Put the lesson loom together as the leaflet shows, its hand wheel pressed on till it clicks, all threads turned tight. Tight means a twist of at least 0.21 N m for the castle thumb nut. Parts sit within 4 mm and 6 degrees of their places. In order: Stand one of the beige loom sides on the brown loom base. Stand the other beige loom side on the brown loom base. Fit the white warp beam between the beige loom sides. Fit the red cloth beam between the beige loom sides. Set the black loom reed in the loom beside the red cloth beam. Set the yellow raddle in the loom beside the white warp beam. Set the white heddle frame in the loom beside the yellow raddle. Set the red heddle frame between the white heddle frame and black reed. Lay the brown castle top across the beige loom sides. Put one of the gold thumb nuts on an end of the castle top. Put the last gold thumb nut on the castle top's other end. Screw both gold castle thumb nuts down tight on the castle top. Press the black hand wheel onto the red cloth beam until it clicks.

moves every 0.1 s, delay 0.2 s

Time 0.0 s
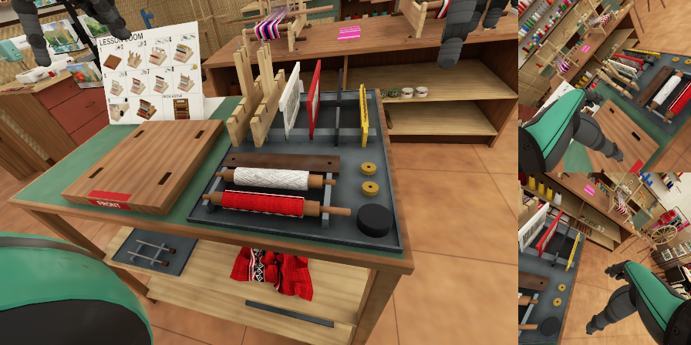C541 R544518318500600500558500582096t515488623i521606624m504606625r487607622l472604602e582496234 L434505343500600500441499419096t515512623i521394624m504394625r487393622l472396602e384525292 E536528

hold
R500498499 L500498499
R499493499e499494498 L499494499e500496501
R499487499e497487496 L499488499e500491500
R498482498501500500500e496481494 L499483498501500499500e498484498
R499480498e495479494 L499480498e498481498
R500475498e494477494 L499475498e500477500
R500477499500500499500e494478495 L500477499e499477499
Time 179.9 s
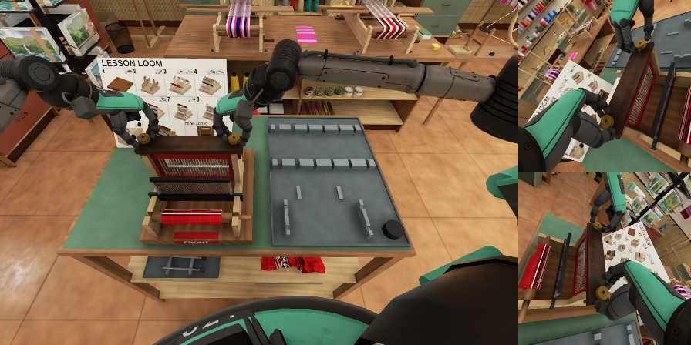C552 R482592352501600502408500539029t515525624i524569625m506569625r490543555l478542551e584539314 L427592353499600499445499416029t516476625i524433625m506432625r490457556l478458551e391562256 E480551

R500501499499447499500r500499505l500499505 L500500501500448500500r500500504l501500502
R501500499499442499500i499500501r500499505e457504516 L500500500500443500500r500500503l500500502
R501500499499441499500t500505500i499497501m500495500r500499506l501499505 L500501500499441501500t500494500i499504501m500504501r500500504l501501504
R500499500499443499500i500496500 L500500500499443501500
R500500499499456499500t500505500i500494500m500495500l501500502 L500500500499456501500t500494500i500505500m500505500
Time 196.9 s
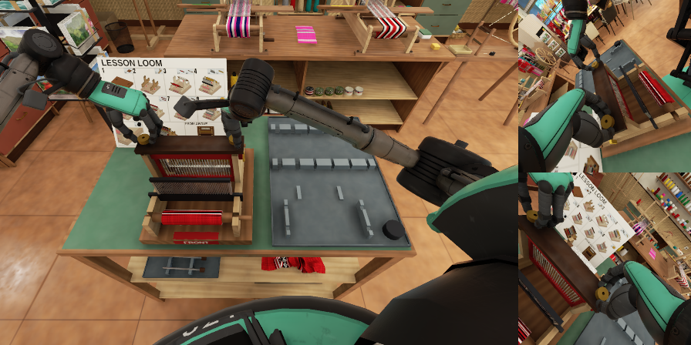C552 R482592352499600502469498595022t513527624i524565626m506565625r491540559l478540554e570569307 L427593353500600500401500487024t515474624i524435626m506436625r491460561l479460555e403554271 E480551

R501500499499440499500 L499499499501440500500m500498500
R502499501499440499500i500502500r499500501l500500501 L500499499501440499500t500501500i500498500m500497500r500500501l500500501
R501499502499440500500i500501500m500501500r499500502l500500502 L500500500501441500500r500500502l500500502
R501499501499440500500t501500500l500500504 L500500501500441500500
R500500501499440500500r500500502 L500500501500440500500r500500502l500500502
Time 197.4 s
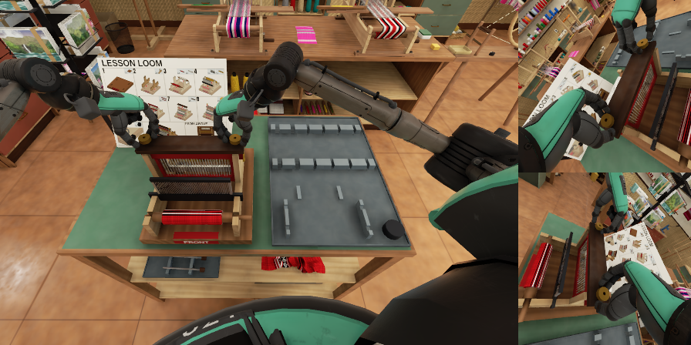C552 R482592352502600502407501536029t514524624i524569626m506569625r491540560l479540554e578563308 L427593353499600499449498414030t516476624i524431626m506432625r491460561l479460556e392564256 E480551

R500500500499439500500r500500502l501499502 L501499501500439501500r500500502e521506519
R500499500499439500500t500505500i500494500m500495500r500500504l501500502 L501499501500439502500t499495500i500506500m500505500r499500503l500501502
R500498500499442499500 L501499501500442502500
R500499500499454499500t500505500i500494500m500495500l500500501 L501500500500454501500t500495500i500506500m500505500
R500499500499475499500t500501500i500499500m500501500 L501499499499475501500t500501500i500506500m500501500
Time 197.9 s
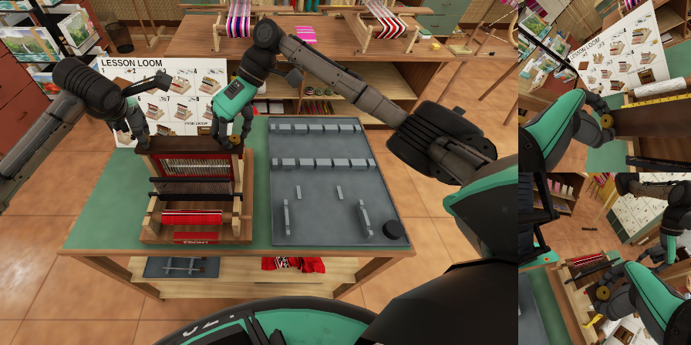C552 R483592352500600502423501436028t515525624i524569626m506569625r490540564l479539559e561559317 L427593353500600499550499413028t515475624i524431626m506432625r490460565l478461559e399568260 E480551

Rt500504499i499496499m500498499 Lt501498499i500501499m500502499
Rt500509497i499494498m500495498r500501498l500500498 Lt501493498i499503498m500504498r500500499l501499499
Rt500510497i499492498m500494498r500500497l501500497 Lt501488497i499504498m500505498r500500497l501499497
R500499499500504500500t500508498i499494498m500496498 L500499499500504501500t501490498i499505499
R500499499500513500500r500500497l501501497 L500499500500513500500r500500497l501500497
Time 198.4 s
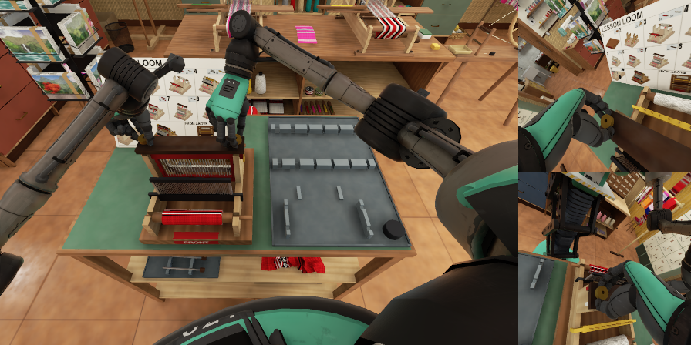C552 R483592352500600501456501410021t516529624i524565626m506566625r490540565l479539559e550555320 L428593353500600499581500441022t515472624i524436625m506435625r490460566l478461559e408568266 E480551

R500499499501526500500r500500497 L500499500500527500500t501492498r500500497l501500498e479498485
R500499499501543501500m500496499l500500498 L499499499500543500500l500500498
R500500499500555501500t502508498r500500497l500500498 L499500499500555500500t501490498i499505499r500500497l500500498
R500500499500560501500t502510498i499494499m500495499l500500498 L500500499500560499500t500489497i499506498m500505498l500500498
R500499499500561502500t503511497i499494498m500495498r500501497l500501498 L500499500500561499500t500488497i499507498m500506498r500499497l500499498
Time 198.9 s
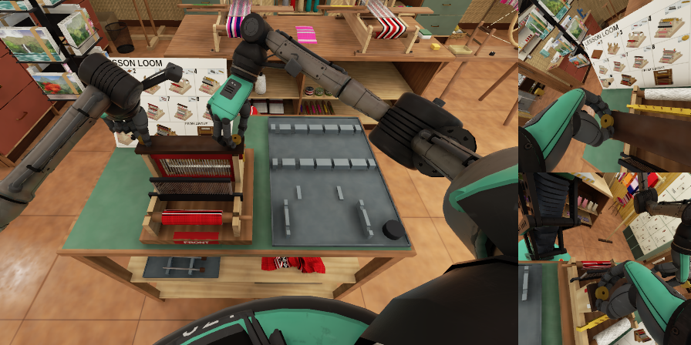C552 R482592352501600502427502431020t514529624i524564625m506565625r490540561l479540555e559558317 L428593353499600499555499417021t515471624i524436625m506435625r490460561l479460555e401567261 E480551

R500499499501561502500t503512497i499493498l500501498 L499499500501561498500l500499498
R499500499501560502500m500495498 L499499500501560498500r500499498
R498500499501559502500r500501499l500501499 L499499500501559498500r500499498l500499498
R499499499501558501500l500501499 L501499500500559499500
R499499500501557501500 L501499501500557499500
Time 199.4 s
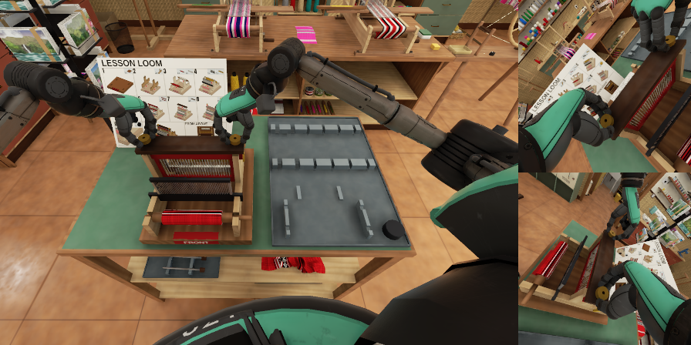C552 R482592352501600501405500530020t514529624i524564625m506565625r490541557l478541552e578563308 L427593352498600498454498411020t516471624i524436625m506435625r490459558l478459552e391563255 E480551

R498499500501551501500t502508498i499496499m500496499 L501499500500551499500t500492498i499504499m500504499r500499500
R498499500501539501500t501502500i500499500m500499500e475509505 L501499500501539499500t500498500i500501500m500501500r500500501
R499499500501521500500t500499500i500501500m500501500l500499501 L502499500500521500500t500501500i500499500m500499500l500500501
R500499500500493499500t501499500i500502500m500502500 L501500500500493500500i500498500m500498500
R500500500500468499500t501499500i500503500m500502500 L500500500500467501500t499501500i500497500m500497500
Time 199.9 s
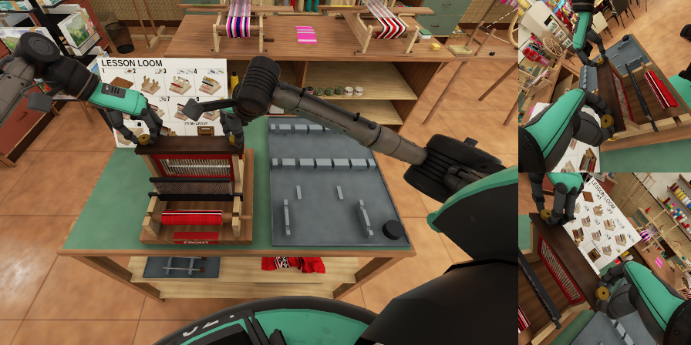C552 R482592352500600501465499594020t513529624i524564625m506565625r490542557l478542551e571568308 L427593353500600499402500482021t516472625i524436625m506436625r490458557l478459551e402554270 E480551

R501500499500450499500t501498500i500503500m500503500 L498500499500449501500t499501499i500497500m500496500
R501500499500442499500i500503500m500502500 L499499499500442500500t500503500i500497500
R502499500500439499500 L499500499501440500500i500497500m500498500
R502499502499440500500i500502500r500499504l501499502 L500500500501440500500t500501500m500499500r500501504l500500501
R501499502499440500500t501499500l501498503 L501500501501441500500l501503503
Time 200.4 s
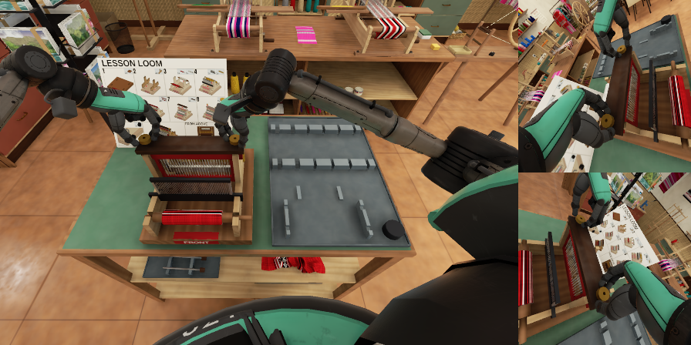C552 R482592352501600501421500562027t514525624i524567625m506569625r490542557l478541552e578563307 L427593353499600498426498433028t515475624i524433626m506432625r490459557l478458552e394561260 E480551

R500499502499440500500m500501500l501499505 L501500501500441500500l501501503
R500499501499439500500i499500500r500499505 L501500501500439501500r500500502l501502504e517506515
R500499500499439500500t501503500i499497500m500497500r500499506l500500505 L500500500500438501500t500497500i500504500m500503500r500500505l501500505
R500499500499441500500t500505500i500495500m500495500l500500503 L500500500500441501500t500495500i500506500m500505500
R500499500499448499500i500495500m500495500 L501500500499449501500m500505500l500500503
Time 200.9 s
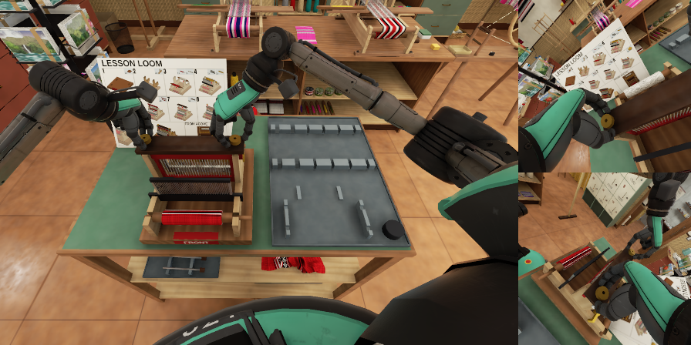C552 R483592352501600502408502462030t515524624i524569625m506569625r491540562l479539557e568560314 L428593353500600499522499402030t515476624i524431626m506431625r490460561l479460555e394566256 E480551

R500499500500475499500t500504500i500495500m501500500 L501499500499476502500t499496500i500506500m500505500
R500499500500507499500t500502499i500499499m500499499 L500499500499507502500t500499500i499502500m500501500
R501500499500534500500t501507498i499496498m500497498r499501498l500500499 L499500499499534501500t500494498i499503499m500503498r500500499l500500499
R500500498500550500500t502511497i499494498m499494498r500500497l501500497 L500500498500550500500t501489497i499504498m500505497r500500497l501500497e467495474
R500500499500559501500t502512497i499493499m500493498r500500497 L499500498500559500500t500487497i499506498
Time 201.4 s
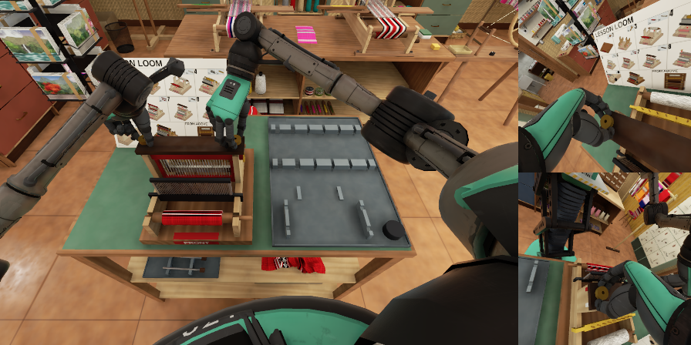C552 R483592352500600502444501417023t515528625i524566626m507566625r491540566l479539560e554556319 L428593353500600500572500430022t515473625i524437626m506435626r490460566l479461560e404567264 E480551

R500500499501562501500i499494499r500500497l501501497 L499499499500562499500t500488497m500506498r500500497l501499497
R500500499501561502500t502512497r500500497l501500497 L499499500500562499500i499507498r500500497l501500497
R499500499501560502500r500500497 L499499500500560499500r500500497
R499500499500559502500r500500497l500500498e513511486 L499499500501559499500r500500497l500500498
R499500499500559502500 L500499501500559498500
